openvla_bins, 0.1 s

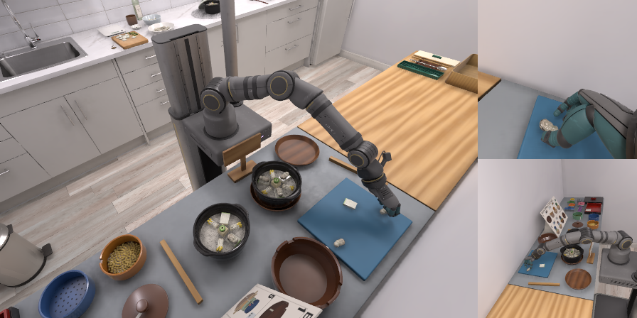R 470 157 771, 36 55 75, 32 68 -66, 20, tips 13 17 105, 13 62 106, 6 37 62. Base. Camera 727, -5 -69 -72

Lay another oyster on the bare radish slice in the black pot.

129 129 129 128 128 128 64 128 128 128 128 128 128 128 128 128 128 128 128
